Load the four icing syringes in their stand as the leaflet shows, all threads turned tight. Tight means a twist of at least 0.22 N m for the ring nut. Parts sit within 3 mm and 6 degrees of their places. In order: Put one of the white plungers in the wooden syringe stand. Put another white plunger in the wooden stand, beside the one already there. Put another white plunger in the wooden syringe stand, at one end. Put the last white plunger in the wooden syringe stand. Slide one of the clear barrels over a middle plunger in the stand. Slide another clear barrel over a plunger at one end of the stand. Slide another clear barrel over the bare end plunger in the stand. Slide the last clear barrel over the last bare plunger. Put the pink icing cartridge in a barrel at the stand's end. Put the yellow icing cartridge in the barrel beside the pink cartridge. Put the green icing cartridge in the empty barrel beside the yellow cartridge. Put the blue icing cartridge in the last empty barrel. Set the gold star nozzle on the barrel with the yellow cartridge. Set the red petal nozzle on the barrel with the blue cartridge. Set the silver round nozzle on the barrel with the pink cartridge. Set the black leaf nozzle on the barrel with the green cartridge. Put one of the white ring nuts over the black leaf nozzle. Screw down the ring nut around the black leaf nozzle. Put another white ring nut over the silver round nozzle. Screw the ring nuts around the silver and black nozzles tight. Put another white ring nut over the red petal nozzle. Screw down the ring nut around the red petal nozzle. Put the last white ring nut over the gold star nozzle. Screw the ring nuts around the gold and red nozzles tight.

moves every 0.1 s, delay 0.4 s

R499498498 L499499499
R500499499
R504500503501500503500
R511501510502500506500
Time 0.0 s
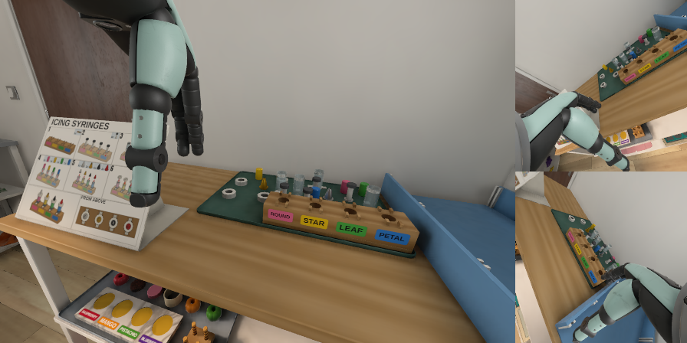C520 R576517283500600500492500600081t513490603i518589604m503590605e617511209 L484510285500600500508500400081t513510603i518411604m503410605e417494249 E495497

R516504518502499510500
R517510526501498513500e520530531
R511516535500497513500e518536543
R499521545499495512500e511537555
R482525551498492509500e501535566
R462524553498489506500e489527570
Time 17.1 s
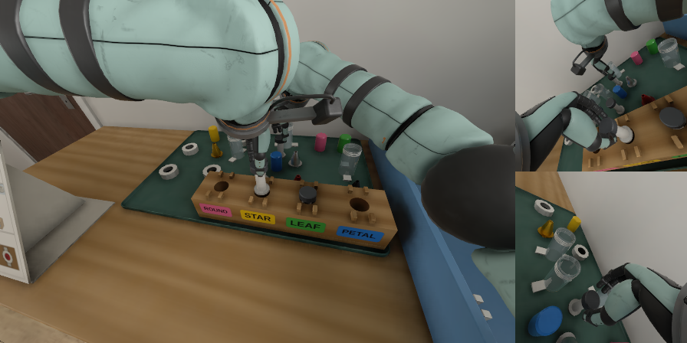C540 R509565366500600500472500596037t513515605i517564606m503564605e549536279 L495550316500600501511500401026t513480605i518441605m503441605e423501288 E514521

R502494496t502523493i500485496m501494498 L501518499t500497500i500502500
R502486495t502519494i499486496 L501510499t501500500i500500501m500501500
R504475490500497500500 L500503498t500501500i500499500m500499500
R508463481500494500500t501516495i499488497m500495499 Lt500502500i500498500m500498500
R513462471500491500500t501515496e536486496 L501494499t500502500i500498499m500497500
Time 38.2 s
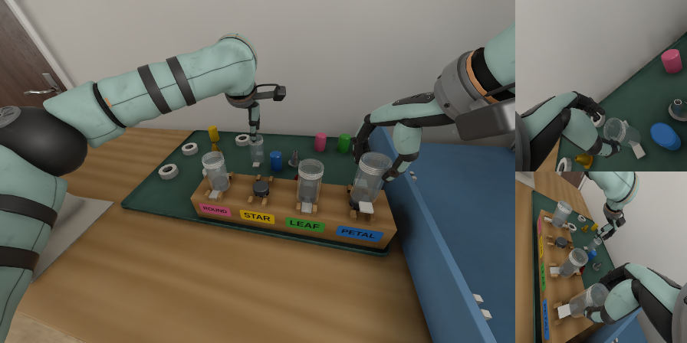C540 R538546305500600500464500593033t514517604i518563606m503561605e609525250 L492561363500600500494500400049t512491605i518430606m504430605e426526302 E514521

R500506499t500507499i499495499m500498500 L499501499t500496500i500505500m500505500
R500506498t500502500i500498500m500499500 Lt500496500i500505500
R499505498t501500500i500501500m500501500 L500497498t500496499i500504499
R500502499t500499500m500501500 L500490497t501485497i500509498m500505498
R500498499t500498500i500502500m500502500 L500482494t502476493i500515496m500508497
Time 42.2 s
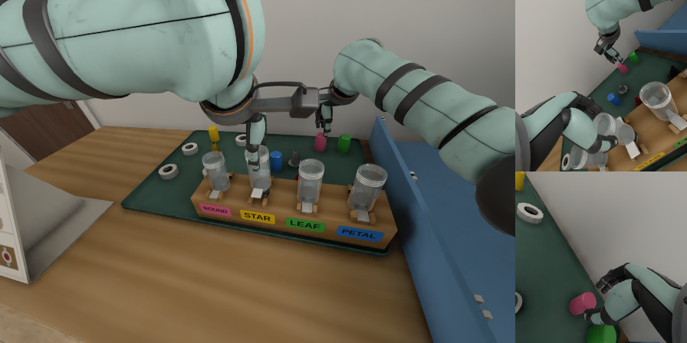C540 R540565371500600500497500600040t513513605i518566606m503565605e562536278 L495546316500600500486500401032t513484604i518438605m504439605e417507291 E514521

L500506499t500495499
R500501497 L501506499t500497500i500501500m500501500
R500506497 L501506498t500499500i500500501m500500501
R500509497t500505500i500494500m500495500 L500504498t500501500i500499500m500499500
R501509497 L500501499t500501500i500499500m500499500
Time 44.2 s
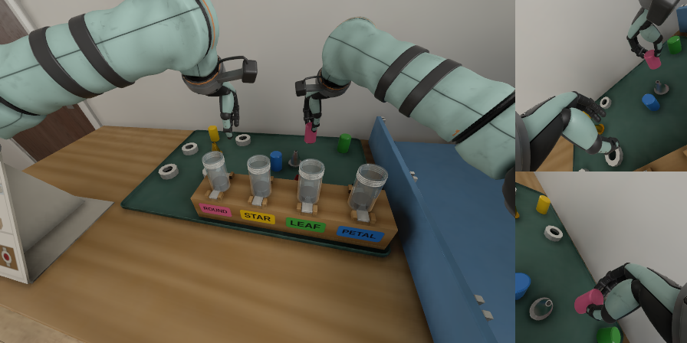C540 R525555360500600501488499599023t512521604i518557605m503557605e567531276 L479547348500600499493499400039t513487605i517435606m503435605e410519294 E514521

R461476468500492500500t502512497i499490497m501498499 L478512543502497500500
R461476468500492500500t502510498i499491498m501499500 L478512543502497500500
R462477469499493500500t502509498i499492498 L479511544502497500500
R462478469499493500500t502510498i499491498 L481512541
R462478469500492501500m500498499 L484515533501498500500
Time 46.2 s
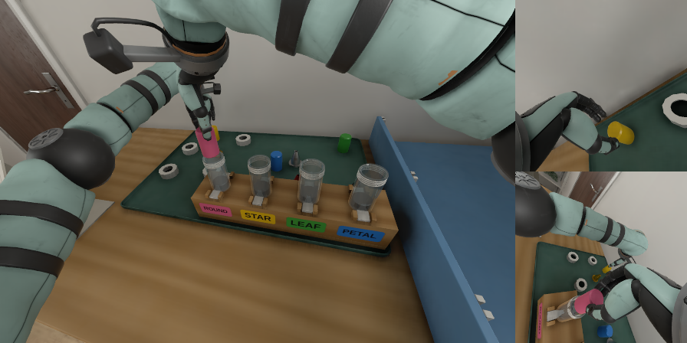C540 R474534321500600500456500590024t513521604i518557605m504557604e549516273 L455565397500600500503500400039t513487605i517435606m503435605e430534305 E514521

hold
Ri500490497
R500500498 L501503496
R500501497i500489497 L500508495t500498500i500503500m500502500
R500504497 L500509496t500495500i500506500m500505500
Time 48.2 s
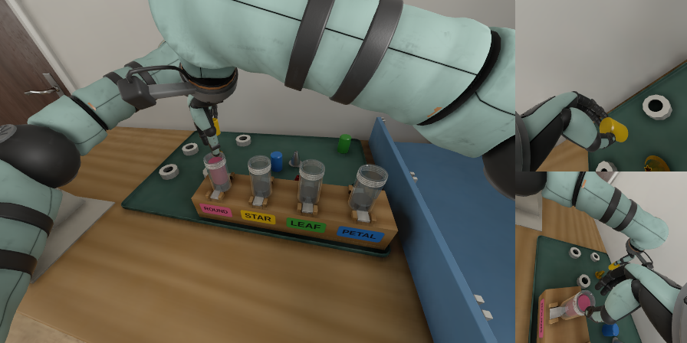C540 R478541324501600500458500591034t512516604i518562606m503562604e555521275 L461557383500600501499501400023t512479604i518443605m504444604e416528300 E514521

R544510522501508500500 L522479454499504500500t501493499i500507499m500501500
R544510522501508500500 L523479455499504500500t501494499i500506499m500499500
R544511523500508500500 L523480455498504500500t501493498i499508498m500500499
R544511524500508500500 L523480456498504500500i499507498m500500499
R543511523500508499500 L523479456499504500500t501494499
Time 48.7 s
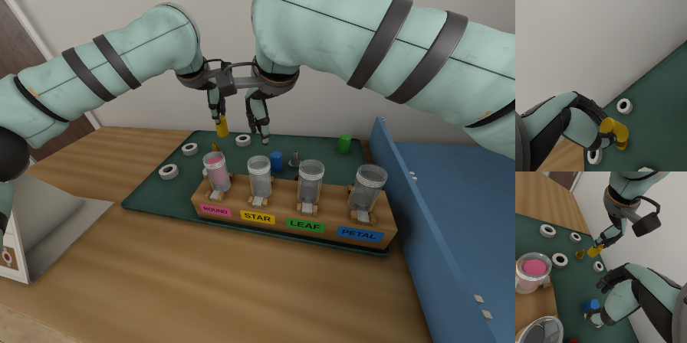C540 R502547337500600500472500596039t512513604i518565605m503565605e569526275 L473546360500600501490501400024t513480604i518442606m503443605e410520295 E514521

R543511522501509499500 L523479455499505500500t501490498i499508498m500501500
R544510522501509500500 L523480454499505500500t501484496i499512497m500503500
R544510523501508500500 L523482455499504500500t502480495i499514496m500505499
R543511523500508500500 L520492460499504500500t502482495i500514496
R542511522500508500500 L516503468500503500500t502484496i500513496
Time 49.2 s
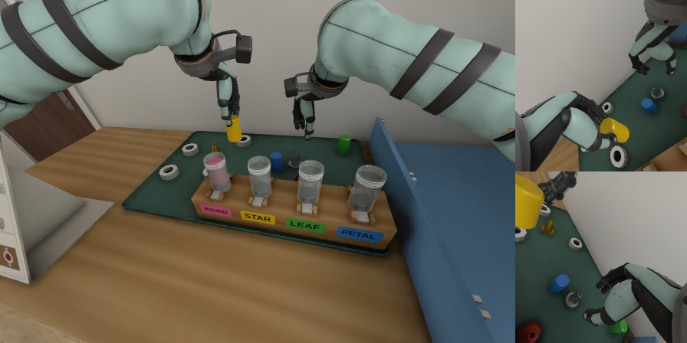C540 R525554351500600499487501599040t512513604i517565605m503565605e577532274 L485536336500600501483501401025t513481604i518443606m503443604e412511291 E514521

R536513519501507499500 L509507480t501486497i500512497m501503499
R527514514501505499500 L504507491499501500500t501488497i499510497m501502499
R516512508501503499500 Lt501490498i499509498
R506508502 Lt501492498i500508498m500501500
R501503499 Li500507498
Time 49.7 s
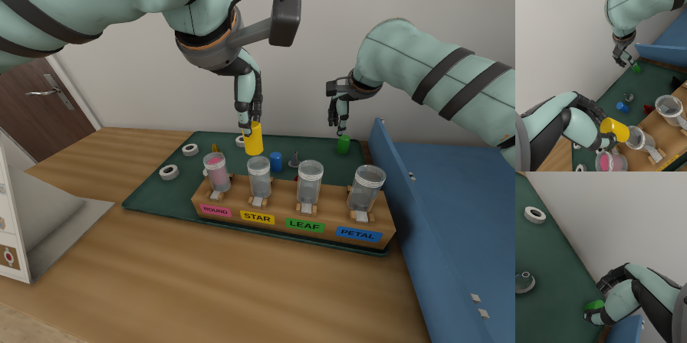C540 R549560364499600499502501600040t512513604i517565605m503565605e577536275 L495533317500600501477501403023t513479604i518443606m503444604e416504289 E514521

Lt501493498
R499499498 L500499499t501492498
Lt501489498i499509498m500502499
Lt502485497i499511497m500503499
Lt502484496i499512497m500504499
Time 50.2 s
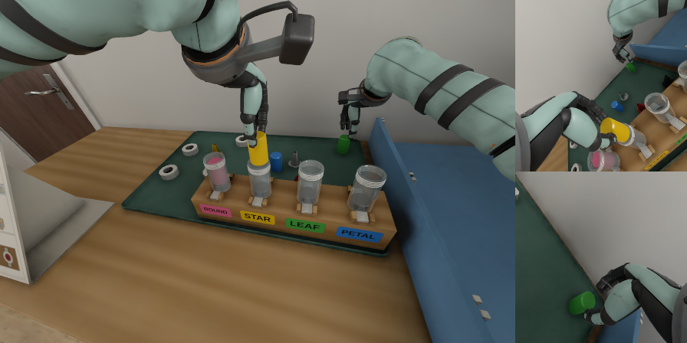C540 R555566367500600500506500600040t512513604i517565605m503565605e577539275 L495535315500600500476500403025t513480604i518443606m504443605e416505289 E514521

R499498497 L500498499m500503499
L499498500t502487497i500511497
R499498497 Lt501488497i500510497m500502499
Lt501490498i500509498
Li499508498m500501500
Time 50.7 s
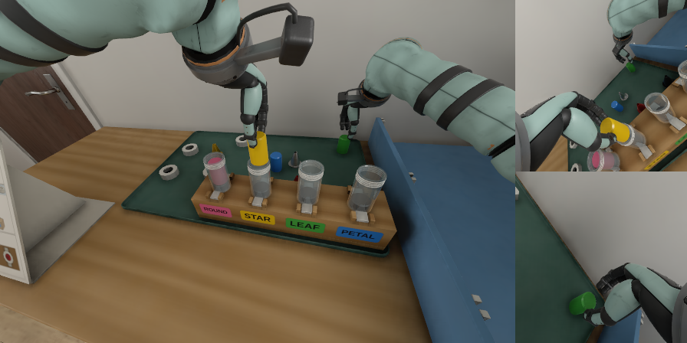C540 R555566367500600500506500600040t512513604i517565605m503565605e577539275 L495535316500600500476500403024t513480604i517443606m503444605e416505289 E514521

Lt501491498
R500500498 L500499499
R501505498 L499499501
R501509499t500505500i500495500m500495500 L499501501
R501509499 L500505500
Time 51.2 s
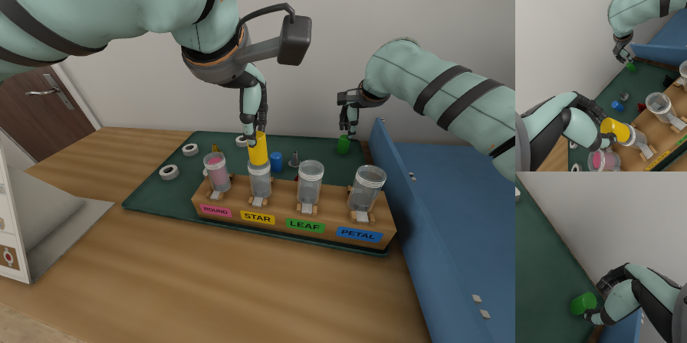C540 R555566367500600500506500600040t512513604i517565605m503565605e577539275 L495535316500600500476500403024t513480604i518443606m503444605e416505289 E514521

R501506498t500505500i500495500m500495500 L500509499t500491498i500508498
R500502497t500505500i500495500m500495500 L499514499
Rt500504500 L499518499t500495499i500504499
Rt501505499i500496499m500498499 L500518498t501500500i500501500m500501500
R500495498t502518495i500487496m500495498 L500513498t501501500i500499500m500499500
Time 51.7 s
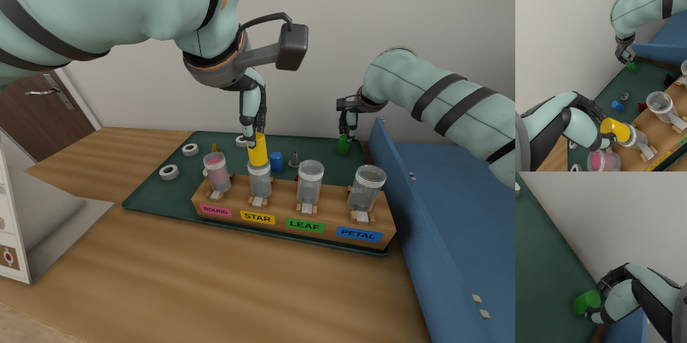C540 R555570367500600500506500600032t512517605i517561605m503561605e578541275 L495537317500600500476500403024t513480604i517443606m503444605e415506290 E514521

R499487496t503528489i500481493m500492496 L500505499t500501500i500498500m500498500
R494478489500498500500t503525491i499483494m500493497 L500497499t500502500i500498500m500497500
R486471477500494500500t503523492i499482494m500493498 L500487499t500503500i499497500m500496500
R479468467500490500500t503520494i499484496m501494499e518487490 L496484505500498500500i500496500m500495500
R476469462500489501500t503518495i499486496m501495499 L489488517500493500500t500502500
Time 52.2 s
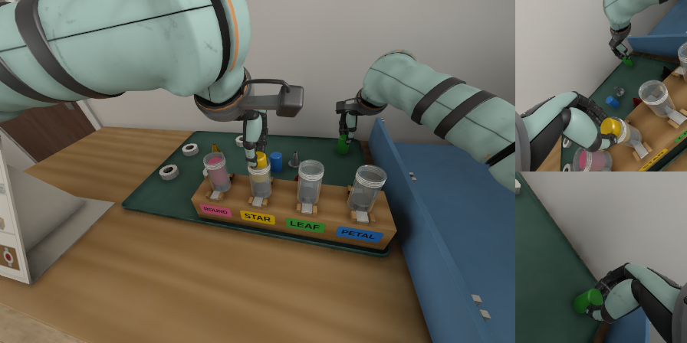C540 R555568367500600500506500600023t512522604i518558605m503556604e578540275 L495546317500600500476500403027t513482605i518441606m503443605e414510291 E514521

R475471460499488501500t502514496i499488497m501497499 L482497529501489500500
R474471461499488500500t502510498i499491498m500498500 L477508536501487500500
R474472461499488500500t501507499i499493499m500499500 L475515538500486500500
R474472460499488501500t501505499i499494499m500499500 L475517539500485500500
R474471460499488501500t501504499i499495499m500500499 L475518539501485500500
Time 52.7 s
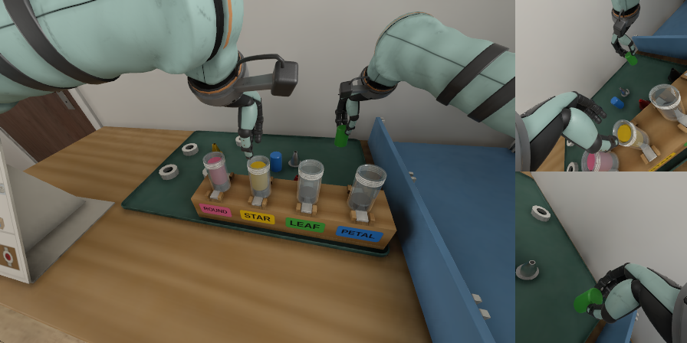C540 R545554353500600501492499600023t512522604i518558605m504556605e588533270 L491541322500600500483500401035t513484605i518437606m503437605e413509291 E514521

R474470460499488500500t501503499i499496499m500501500 L475517538501486500500
R474471460499487500500i500497499 L475517538501486500500
R474473460499487500500t501507499i500495499m500499500 L476518539501485501500
R475480462499488501500t502511498i500492498m500497499 L476518539501485501500
R478493466499490501500t502516496i499488497m500495499 L476517538502486500500
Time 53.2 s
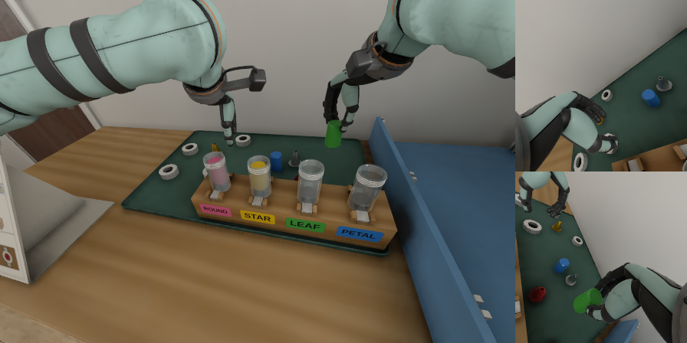C540 R530538329500600501467499595025t512520604i518558606m503556605e591525265 L476551346501600499512499401035t513485605i518437606m503437605e410516293 E514521

R484504475499493500500m500496499 L478518534502487500500
R492508486499496500500t502514497 L483519527501490500500
R497506494t501512497i500490497 L489517518501493500500
Rt501511498i500491498m500498499 L495512509
R500499498t501510498i500492498 L499506502
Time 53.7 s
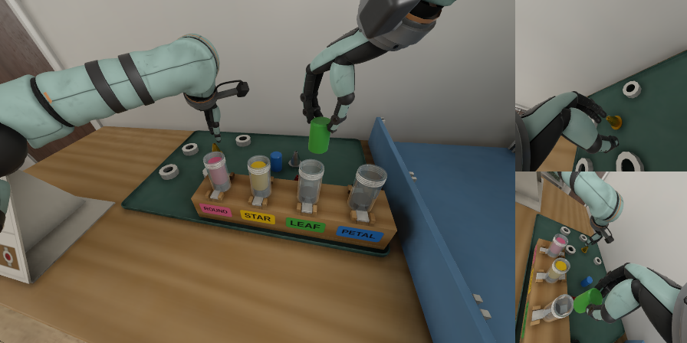C540 R518532313500600501451499587024t513521604i518558606m503556605e591519263 L465560366500600499536499407035t513485605i518436606m503437605e414523298 E514521

Rt501509498i499493498
Rt501507499i499494499m501499500
hold
hold
Rt501506499i500495499m500499500
